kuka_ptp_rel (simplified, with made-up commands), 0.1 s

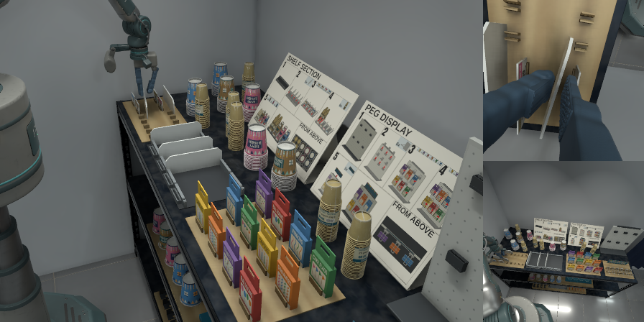R joints -36 63 81 0 36 -46, 545 370 88, 0 0 -100, -99 14 0, 13. Torso joints 368. Base. Camera 255 -1256 746, 34 79 -51, 92 -38 2

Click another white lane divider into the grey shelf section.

PTP_REL {A1 -0.09, A2 0.22, A3 -0.29, A4 0.00, A5 0.07, A6 0.09}
